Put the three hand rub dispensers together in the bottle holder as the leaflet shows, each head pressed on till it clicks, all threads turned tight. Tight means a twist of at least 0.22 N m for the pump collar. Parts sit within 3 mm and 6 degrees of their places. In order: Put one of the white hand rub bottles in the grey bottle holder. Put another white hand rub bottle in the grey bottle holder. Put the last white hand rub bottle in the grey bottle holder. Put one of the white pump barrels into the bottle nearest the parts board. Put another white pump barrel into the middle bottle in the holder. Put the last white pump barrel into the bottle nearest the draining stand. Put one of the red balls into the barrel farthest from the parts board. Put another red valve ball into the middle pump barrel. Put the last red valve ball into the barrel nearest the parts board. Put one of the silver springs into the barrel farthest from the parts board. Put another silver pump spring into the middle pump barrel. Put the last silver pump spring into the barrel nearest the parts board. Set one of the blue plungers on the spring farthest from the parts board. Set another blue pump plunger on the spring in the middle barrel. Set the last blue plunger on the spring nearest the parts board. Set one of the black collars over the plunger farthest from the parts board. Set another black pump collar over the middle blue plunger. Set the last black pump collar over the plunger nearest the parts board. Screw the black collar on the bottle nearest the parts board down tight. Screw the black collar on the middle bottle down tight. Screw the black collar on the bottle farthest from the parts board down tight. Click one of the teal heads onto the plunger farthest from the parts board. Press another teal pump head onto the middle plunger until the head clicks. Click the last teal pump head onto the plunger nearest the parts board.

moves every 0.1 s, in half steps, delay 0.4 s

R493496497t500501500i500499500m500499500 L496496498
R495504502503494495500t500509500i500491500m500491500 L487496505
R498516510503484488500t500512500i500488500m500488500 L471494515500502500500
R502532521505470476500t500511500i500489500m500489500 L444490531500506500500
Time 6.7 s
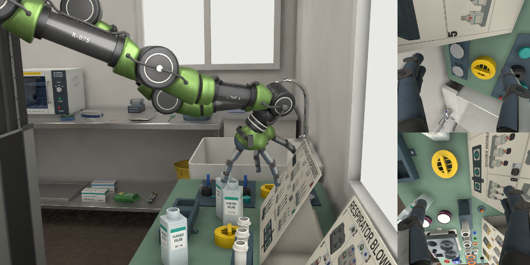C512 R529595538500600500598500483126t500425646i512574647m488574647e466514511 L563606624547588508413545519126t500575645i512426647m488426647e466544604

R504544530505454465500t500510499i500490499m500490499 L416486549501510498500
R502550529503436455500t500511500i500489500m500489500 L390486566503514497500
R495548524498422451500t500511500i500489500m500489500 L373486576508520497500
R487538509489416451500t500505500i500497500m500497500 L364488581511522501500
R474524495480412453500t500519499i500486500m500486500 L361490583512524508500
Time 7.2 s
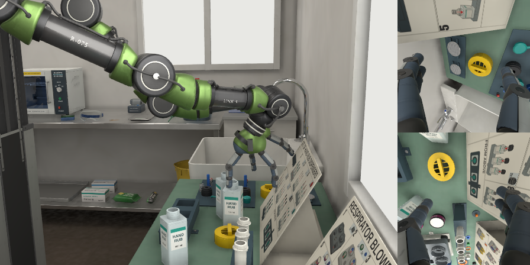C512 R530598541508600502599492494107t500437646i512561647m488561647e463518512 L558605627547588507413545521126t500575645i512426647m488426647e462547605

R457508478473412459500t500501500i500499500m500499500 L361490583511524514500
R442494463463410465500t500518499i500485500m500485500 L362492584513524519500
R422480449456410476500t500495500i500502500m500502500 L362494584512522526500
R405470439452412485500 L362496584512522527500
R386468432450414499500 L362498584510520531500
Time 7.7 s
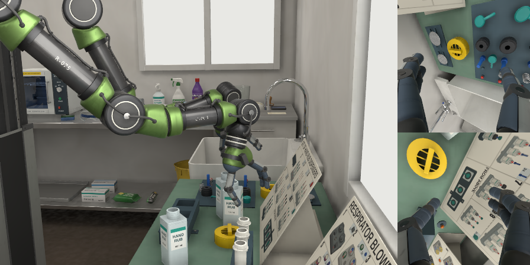C512 R529607544538592511577462551077t500454646i512548647m488548647e444542513 L530603645547588505417543537126t500575645i512426647m488426647e439560607

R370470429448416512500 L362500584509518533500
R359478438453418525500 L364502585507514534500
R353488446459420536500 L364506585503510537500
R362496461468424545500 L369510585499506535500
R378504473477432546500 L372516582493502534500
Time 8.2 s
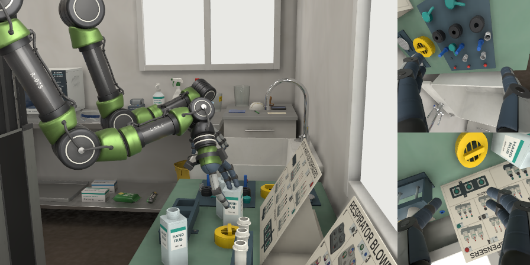C512 R513603534543589511527475593077t500452646i512547647m488547647e417560504 L503602661533594505419526552126t500575645i512426647m488426647e425564608

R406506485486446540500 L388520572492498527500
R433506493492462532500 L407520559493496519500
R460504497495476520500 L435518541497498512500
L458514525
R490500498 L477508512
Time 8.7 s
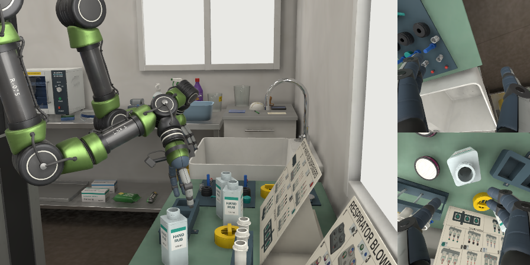C512 R483601523515599502471502596079t500451646i512547647m488547647e398566495 L473604680509600503419506559126t500575645i512426647m488426647e420565611

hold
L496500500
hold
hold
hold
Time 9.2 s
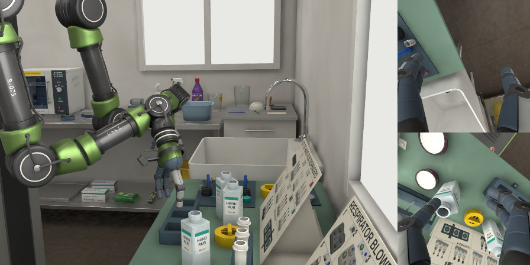C512 R473602523500600500453500588079t500451646i512548647m488548647e394567493 L459608689500600500418500558126t500575645i512426647m488426647e418565613

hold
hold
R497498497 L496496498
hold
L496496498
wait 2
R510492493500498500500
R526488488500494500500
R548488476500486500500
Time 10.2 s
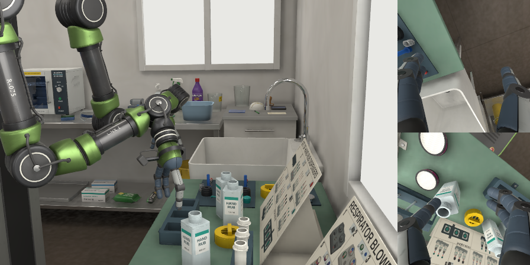C512 R473601522500600500454500589079t500451646i512548647m488548647e394567493 L459608689500600500418500558126t500575645i512426647m488426647e418565613

R564492470500480500500
R567500469500480500500
R556506473500484500500
R539510483501490498500
R523510488
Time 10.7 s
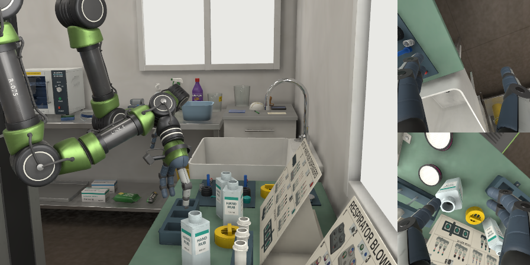C512 R479600520500600500449500586079t500451646i512548647m488548647e397567494 L459608689500600500418500558126t500575645i512426647m488426647e418565613

hold
hold
hold
R498514499t500504500i500497500m500497500
R498530499t500505500i500496500m500496500
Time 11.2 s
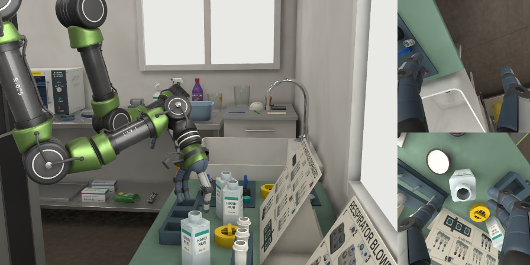C512 R489602516500600500441500581079t500451646i512548647m488548647e402566495 L459608689500600500418500558126t500575645i512426647m488426647e418565613

R498550499
R498562499t500501500i500500499m500500499
R496564498t500510499i500492499m500492499
R496556498t500501500i500498500m500498500
R496540498t500510499i500493500m500493500
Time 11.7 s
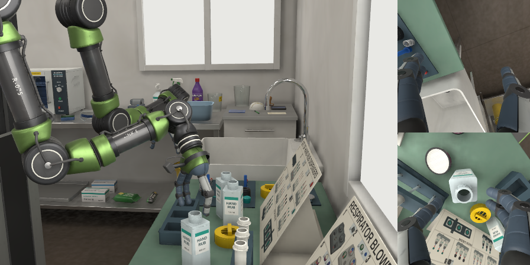C512 R490605516500600500441500581073t500455646i512545647m488545647e402566495 L459608689500600500418500558126t500575645i512426647m488426647e418565613

R496526498t500497500i500501500m500501500
R499514497t500497500
hold
R499500497
hold
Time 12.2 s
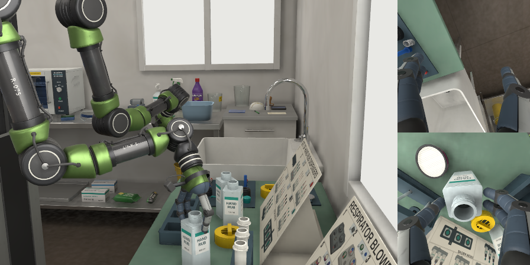C512 R489617516500600500441500581061t500462645i512540647m488540647e401566494 L459608689500600500418500558126t500575645i512426647m488426647e418565613

hold
Rt500505500i500495500m500495500
hold
Rt500505500
Rt500505500i500495500m500495500
Rt500505500i500495500m500495500
Rt500505500i500495500m500495500
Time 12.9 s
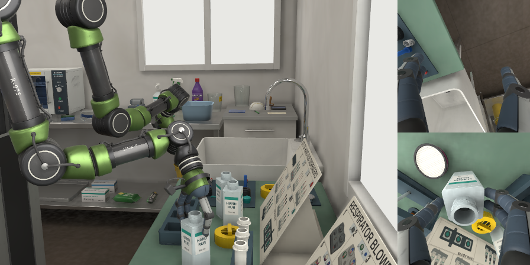C512 R490618516500600500441500581066t500458645i512541646m488541646e400566494 L459608689500600500418500558126t500575645i512426647m488426647e418565613

Rt500503500i500499500m500499500
Rt500508498i500495499m500495499
Rt500513498i500491499m500491499
Rt500514497i500490498m500490498
R498488499i500488498m500488498
R498470499
R497454503500498500500
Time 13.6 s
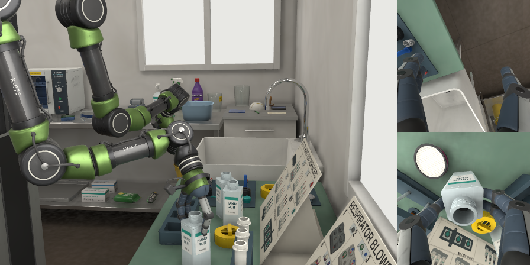C512 R490618516500600500441500581055t500464645i512536647m488536647e400566494 L459608689500600500418500558126t500575645i512426647m488426647e418565613

R494448508500496500500
R487450529502484501500
R479452561504470500500
R467454595506450501500
R459454624508432502500
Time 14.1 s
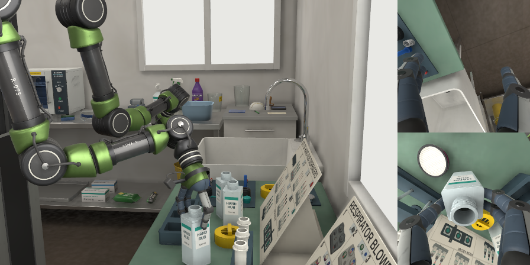C512 R489613516500600500441500581053t500465645i512535646m488535646e401566494 L459608689500600500418500558126t500575645i512426647m488426647e418565613

R454458644508420502500
R452468652510416502500
R456484638510426502500
R461502614507444503500
R471512582505464503500
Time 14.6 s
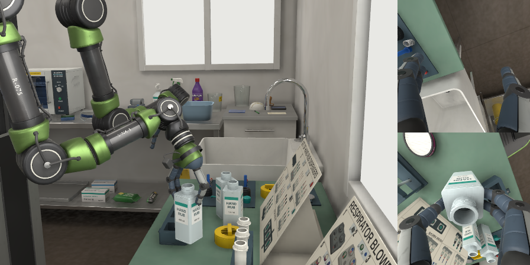C512 R484603534499600503418497558053t500465645i512535646m488535646e399566496 L459608689500600500418500558126t500575645i512426647m488426647e418565613

R481516551
R491514524
R496506509
hold
hold
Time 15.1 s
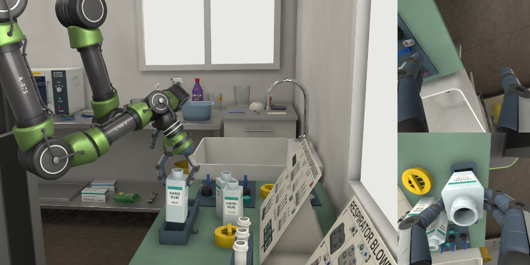C512 R476601559495600506402494518053t500465645i512535646m488535646e400565501 L459608689500600500418500558126t500575645i512426647m488426647e418565613

hold
R497502492
R495506487
R493512481502500501500
R494514480
R497516483
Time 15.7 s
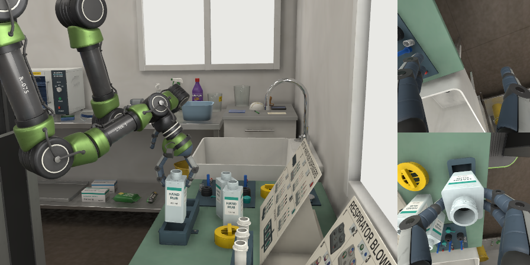C512 R475603562494600507401493515053t500465645i512535646m488535646e400565502 L459608689500600500418500558126t500575645i512426647m488426647e418565613

R499514488
R499512493
R498510495
R500506496
R501502494
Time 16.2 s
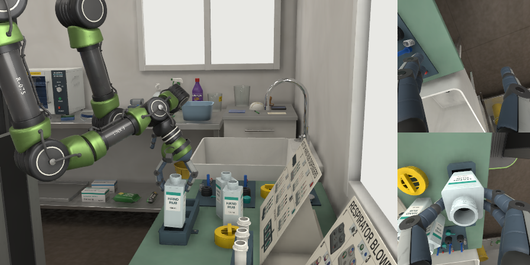C512 R475606559494600508401493515053t500465645i512535646m488535646e398566500 L459608689500600500418500558126t500575645i512426647m488426647e418565613

R499502497497500497500
R495504502494500495500
R490508508492500494500
R489510510491500491500
R489518510493500492500
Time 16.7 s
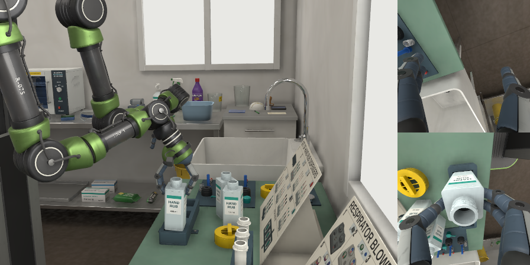C512 R475608558494600508401493515053t500465645i512535646m488535646e398566499 L459608689500600500418500558126t500575645i512426647m488426647e418565613

R490524507494500495500
R494528504
R497528501
R498524499
R499518497
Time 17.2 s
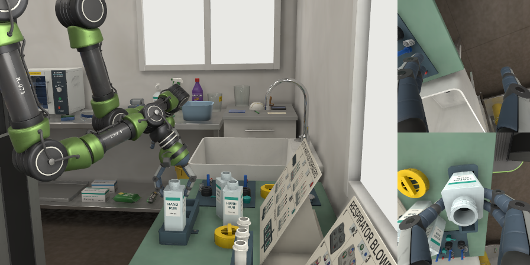C512 R474610560498600502401498515053t500465645i512535646m488535646e397566500 L459608689500600500418500558126t500575645i512426647m488426647e418565613

R498510499
hold
R496500498
hold
hold
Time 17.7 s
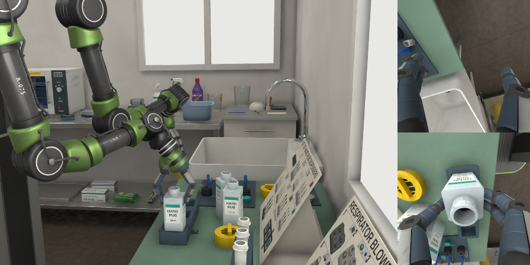C512 R474616560499600500401499515053t500465645i512535646m488535646e397566500 L459608689500600500418500558126t500575645i512426647m488426647e418565613

Rt500506499i500494499m500494499
Rt500499500i500499500m500499500
Rt500499500i500502500m500502500
Rt500498500i500503500m500503500
Rt500497500i500504500m500504500
Rt500491500i500508500m500508500
Rt500488500i500510500m500510500
hold
Rt500495500
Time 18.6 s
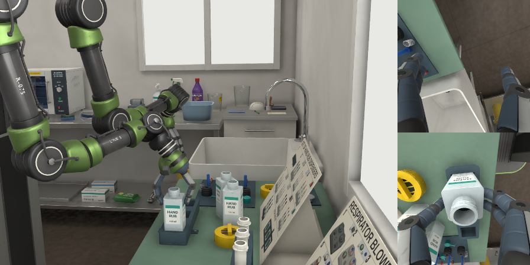C512 R474617560499600501401499515057t500463645i512537646m488537646e397566500 L459608689500600500418500558126t500575645i512426647m488426647e418565613

hold
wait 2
R499490497
R499472497
R498448499
R498430499
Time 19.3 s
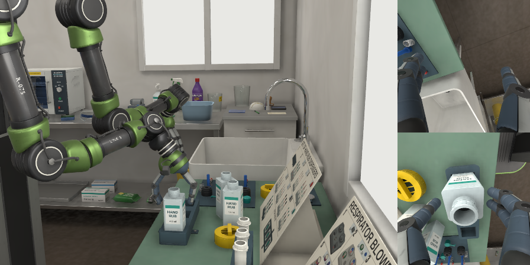C512 R474617560499600501401499515079t500451645i512547646m488547646e397566500 L459608689500600500418500558126t500575645i512426647m488426647e418565613

R502424501
R514428504
R540442514500502500500
R574458530500506500500
R608474543500508500500
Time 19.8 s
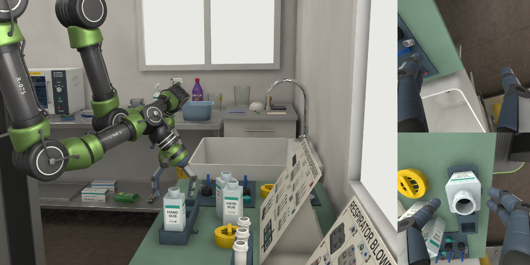C512 R474610560499600501401499515079t500451645i512547646m488547646e397566501 L459608689500600500418500558126t500575645i512426647m488426647e418565613

R632488554500510500500
R641500556499510497500
R640510555499510497500
R623514548499508497500
R600514537501506498500
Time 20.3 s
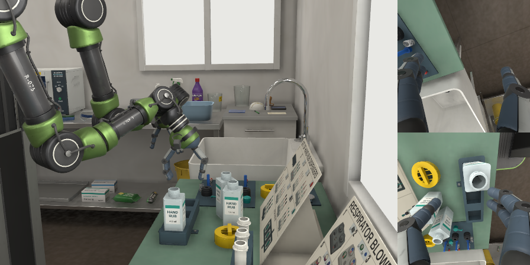C512 R485598565499600501402499518079t500451645i512547646m488547646e407562509 L459608689500600500418500558126t500575645i512426647m488426647e418565613

R570512525502504496500
R543510516
R523506508
hold
R500500500
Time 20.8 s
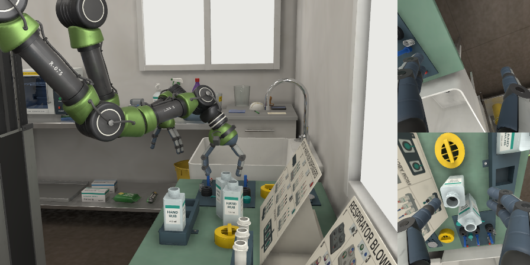C512 R514600576499600499403499524079t500451645i512547646m488547646e430546525 L459608689500600500418500558126t500575645i512426647m488426647e418565613

hold
hold
R496514498t500502500i500499500m500499500
R496530498t500506500i500496500m500496500
R496550498499500502500t500504500
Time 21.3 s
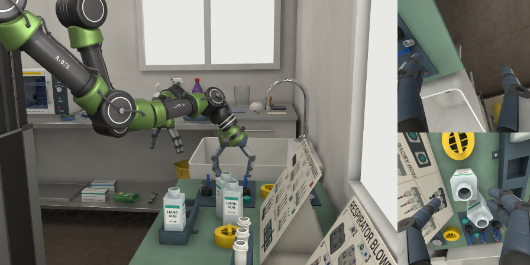C512 R520602579500600500403500525079t500451645i512547646m488547646e435541528 L459608689500600500418500558126t500575645i512426647m488426647e418565613

R498560499t500504500
R498562499t500509500i500492500m500492500
R496556498t500503500i500498500m500498500
R496540498t500500501
R496524498t500497500
R496512498
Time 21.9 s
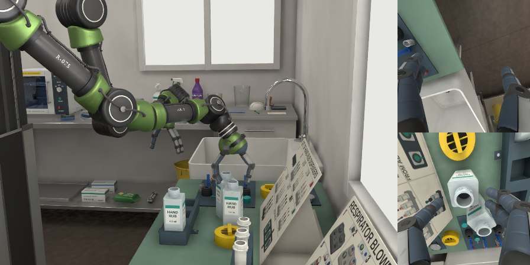C512 R520609579500600500403500525072t500455645i512544646m488544646e436540529 L459608689500600500418500558126t500575645i512426647m488426647e418565613

hold
Rt500499500
hold
hold
hold
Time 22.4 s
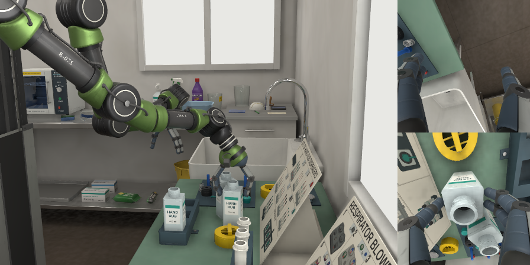C512 R520618579499600500403500525067t500458646i512542646m488542646e438537531 L459608689500600500418500558126t500575645i512426647m488426647e418565613

hold
R497496497
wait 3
Rt500505500i500495500m500495500
hold
Rt500505500i500495500m500495500
Rt500505500i500495500m500495500
Rt500505500i500495500m500495500
Rt500505500i500495500m500495500
Rt500502500i500499500m500499500
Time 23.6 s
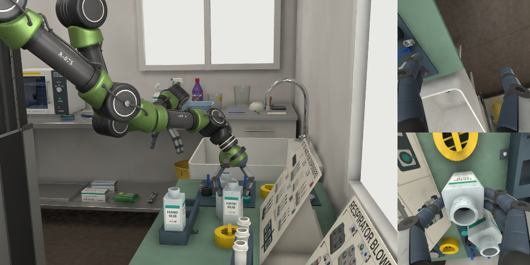C512 R520618579500600500403500525062t500460646i512539646m488539646e438537531 L459608689500600500418500558126t500575645i512426647m488426647e418565613

Rt500507498i500495499m500495499
Rt500513497i500491498m500491498
Rt500514497i500490498m500490498
R496488498i500489498m500489498
R496472498
R495454497
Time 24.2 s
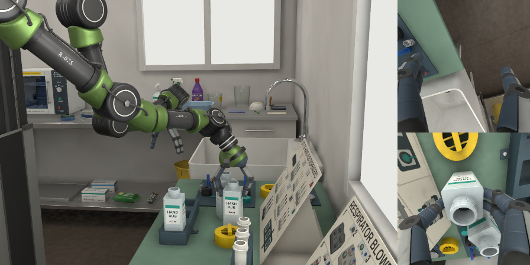C512 R520618579500600500403500525054t500464645i512535647m488535647e438537531 L459608689500600500418500558126t500575645i512426647m488426647e418565613

R490440498
R471434502502498501500
R441438508504496502500
R407450517507492503500
R378464521506490505500
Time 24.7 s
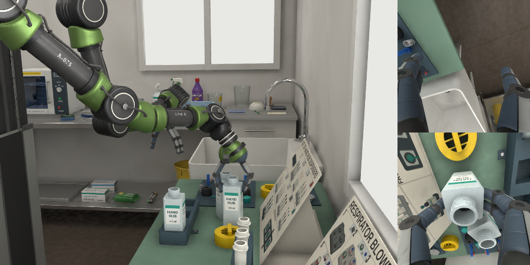C512 R520613579500600500403500525053t500465645i512535646m488535646e437539530 L459608689500600500418500558126t500575645i512426647m488426647e418565613

R364478523508490506500
R364488523506490505500
R380498522506490505500
R404504518
R433506511503496503500
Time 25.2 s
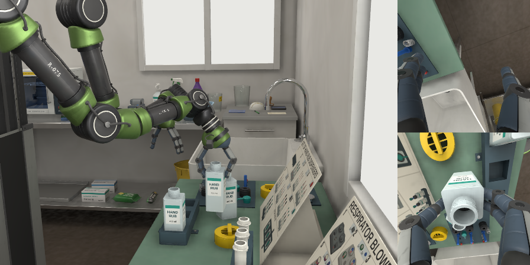C512 R503602582498600503402497521053t500465645i512535646m488535646e426549525 L459608689500600500418500558126t500575645i512426647m488426647e418565613

R457506507
R474504504
R487502500
hold
hold
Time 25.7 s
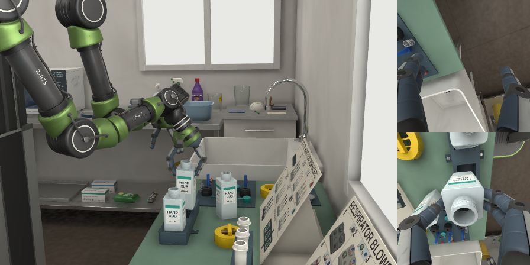C512 R481602586495600507401494515053t500465645i512535646m488535646e412558520 L459608689500600500418500558126t500575645i512426647m488426647e418565613

hold
R496502494
R494508489
R492512483501498503500
R493514481
R496514485
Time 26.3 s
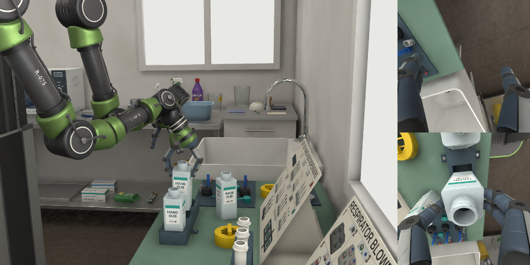C512 R479603587495600507401494515053t500465645i512535646m488535646e410558519 L459608689500600500418500558126t500575645i512426647m488426647e418565613

R499512488
R499512493
R498510495
R500506496
R501502494498500499500
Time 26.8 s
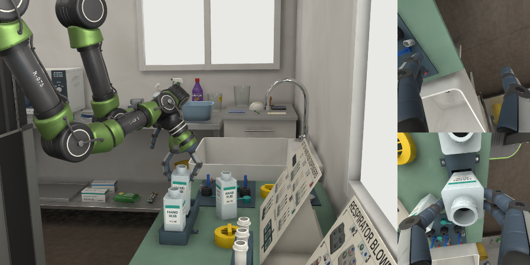C512 R478606584493600507401492514053t500465645i512535646m488535646e409559517 L459608689500600500418500558126t500575645i512426647m488426647e418565613

R499502497496500498500
R495504502494500495500
R490508508492500494500
R489510510491500491500
R489516510493500492500
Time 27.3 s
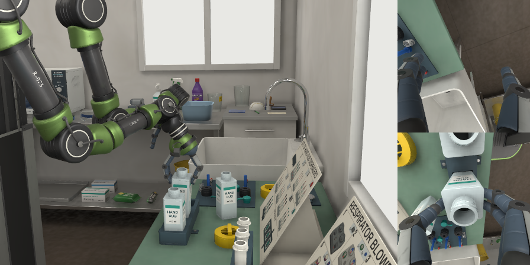C512 R479608583493600507401492514053t500465645i512535646m488535646e409560516 L459608689500600500418500558126t500575645i512426647m488426647e418565613

R490522507
R494528504
R496528500498500499500
R498524499
R498518499
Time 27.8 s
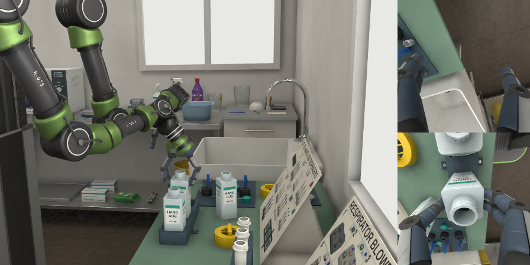C512 R477611585498600501401498515053t500465645i512535646m488535646e408559518 L459608689500600500418500558126t500575645i512426647m488426647e418565613

hold
hold
hold
hold
Rt500507499i500494499m500494499
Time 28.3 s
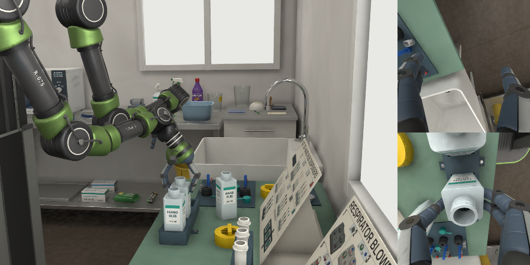C512 R477616585499600500401499515053t500465645i512535646m488535646e408559519 L459608689500600500418500558126t500575645i512426647m488426647e418565613

Rt500499500i500499500m500499500
Rt500498500i500502500m500502500
Rt500497500i500503500m500503500
Rt500497500i500504500m500504500
Rt500492500i500508500m500508500
Rt500489500i500510500m500510500
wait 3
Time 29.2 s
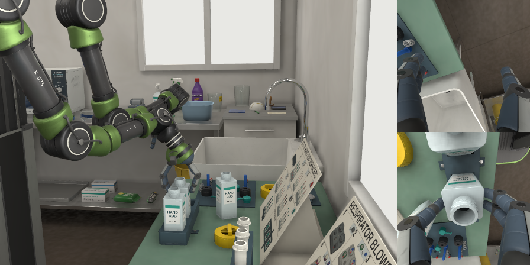C512 R477617585499600500401499515059t500462645i512538646m488538646e408559519 L459608689500600500418500558126t500575645i512426647m488426647e418565613

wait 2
R498490499
R498474499
R498454499
R496436498
R500428500502498501500
